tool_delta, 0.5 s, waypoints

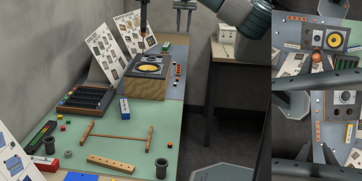R 280 418 1748, 0 100 0, -94 0 35, 46. L 43 353 1572, 0 100 0, 8 -1 -100, 29. Base. Camera 1451, 0 42 91, 100 -1 0

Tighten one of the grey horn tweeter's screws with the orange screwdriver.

R500500500 L499501499501500377471 B500500500
